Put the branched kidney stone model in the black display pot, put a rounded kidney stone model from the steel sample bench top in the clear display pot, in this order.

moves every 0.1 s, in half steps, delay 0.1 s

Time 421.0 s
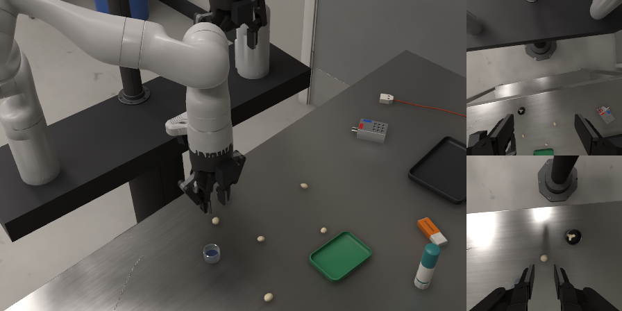C543 R483696436500600500579500561030e407599432 L492653493500600500585500552085e511571569

R500524500
R500532500
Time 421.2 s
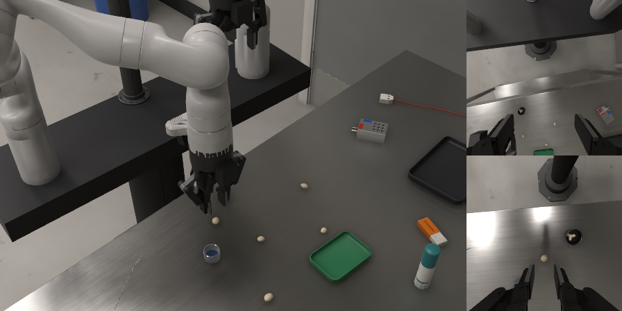C543 R483697436500600500579500561030e407599432 L492653493500600500585500552085e511571569

R500532500
R500530500
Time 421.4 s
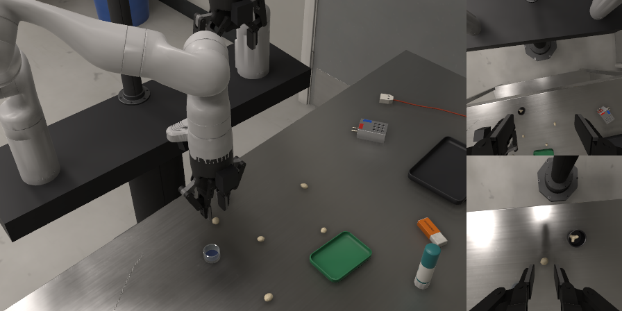C543 R483702436500600500579500562030e408602430 L492653493500600500585500552085e511571569

R500524500
R499518502
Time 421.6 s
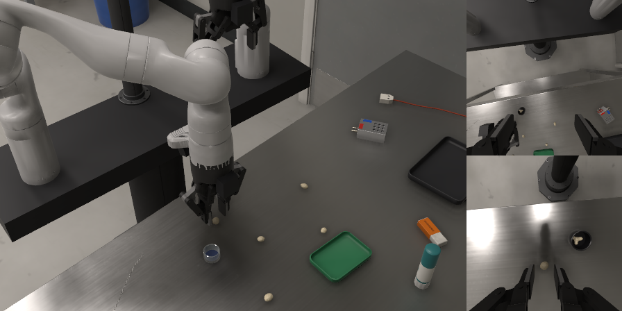C543 R483705436500600500579500561030e409603429 L492653493500600500585500552085e511571569

R500514500
hold
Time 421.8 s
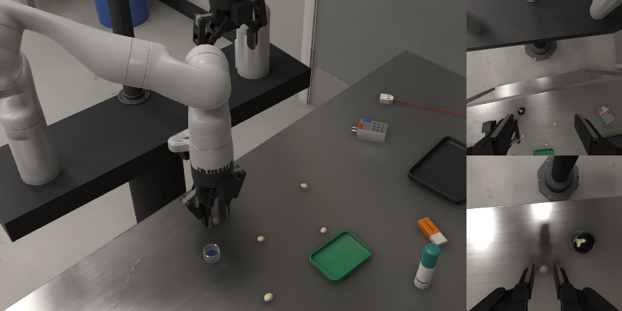C543 R483706437500600500579500562030e409603429 L492653493500600500585500552085e511571569

R500502500
hold
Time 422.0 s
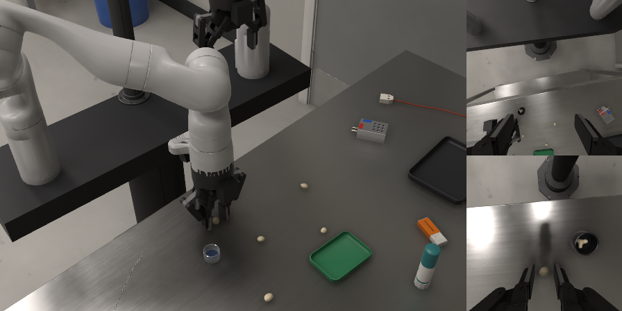C543 R483707436500600500579500561030e409603429 L492653493500600500585500552085e511571569

R500500500500500500478
hold
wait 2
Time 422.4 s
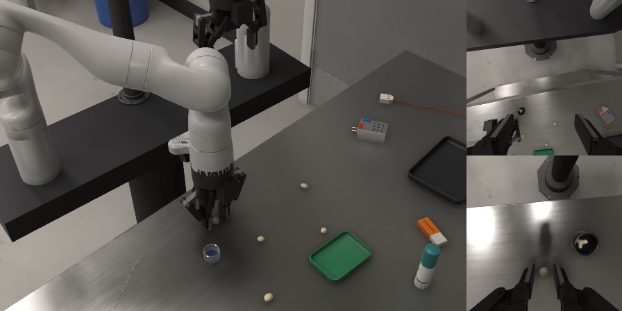C543 R483707436500600500579500562030e409603429 L492653493500600500585500552085e511571569

hold
hold
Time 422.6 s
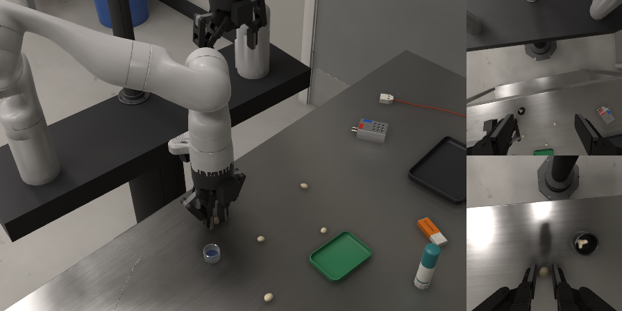C543 R483707436500600500579500562017e409603429 L492653493500600500585500552085e511571569

hold
hold
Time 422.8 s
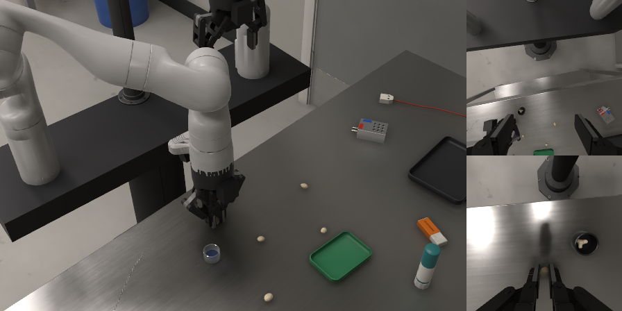C543 R483707436500600500579500562013e409603429 L492653493500600500585500552085e511571569

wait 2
R499482497
R498464495
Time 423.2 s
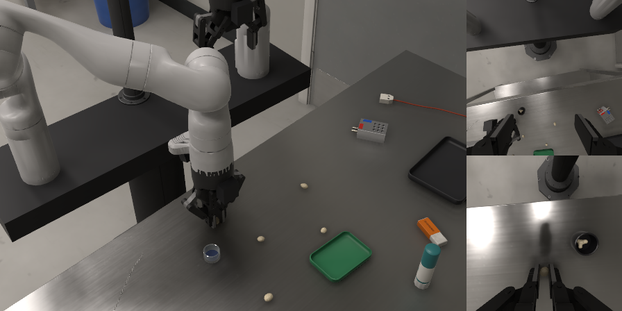C543 R483706436500600500579500562013e409603429 L492653493500600500585500552085e511571569

R500446482
R499446470
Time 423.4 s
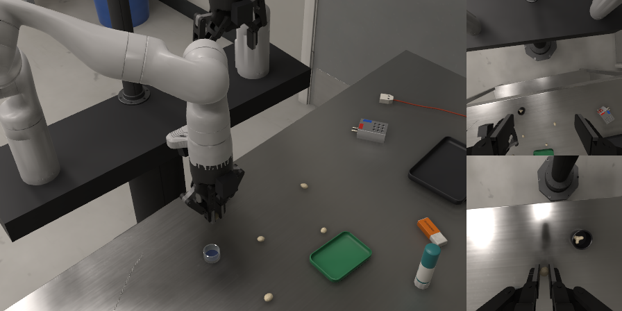C543 R483701435500600500579500562013e407601430 L492653493500600500585500552085e511571569

R497450452
R496466440
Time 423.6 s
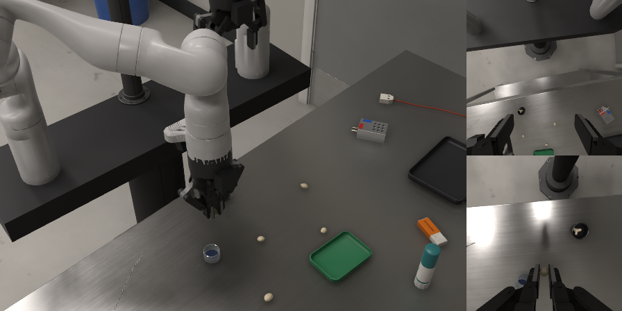C543 R483694430500600500579500562013e405600430 L492653493500600500585500552085e511571569

R496486437
R496502445
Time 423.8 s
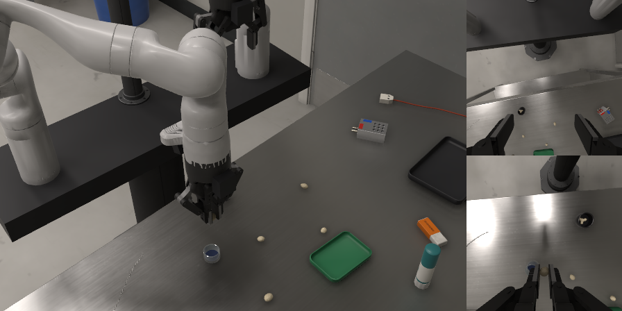C543 R482692424500600500579500561013e405600430 L492653493500600500585500552085e511571569

R499512457
R499516470
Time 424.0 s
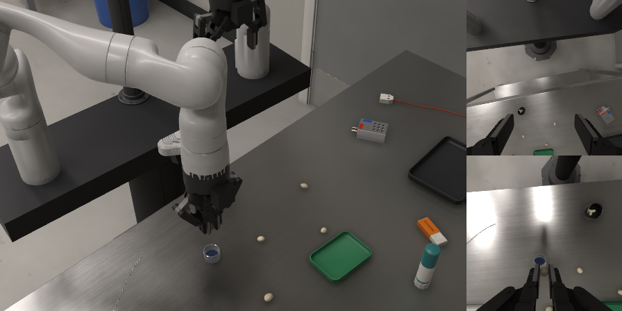C543 R482693418500600501579500561013e405603427 L492653493500600500585500552085e511571569

R500514487
hold
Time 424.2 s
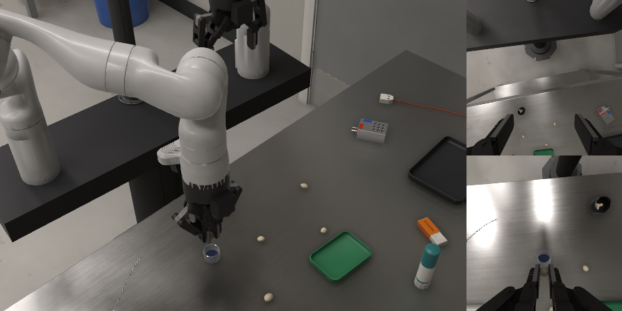C543 R482695416500600501579500562013e405604426 L492653493500600500585500552085e511571569

hold
hold
R500510500
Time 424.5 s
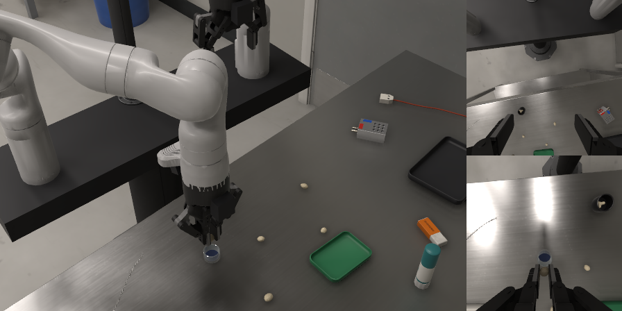C543 R482695416500600500579500561013e405604426 L492653493500600500585500552085e511571569

R499524502
R499530502
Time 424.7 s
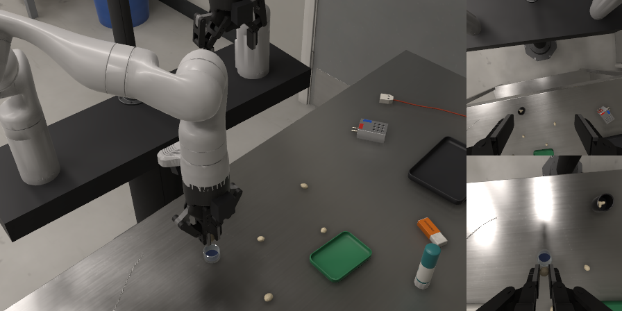C543 R482696416500600500579500561013e405605426 L492653493500600500585500552085e511571569

R502526501
R502520501
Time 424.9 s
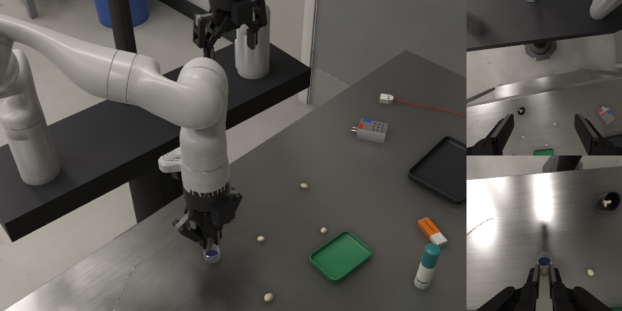C543 R482700416500600500579500562013e406606425 L492653493500600500585500552085e511571569

R499516502500500500510
R500506500498500499507
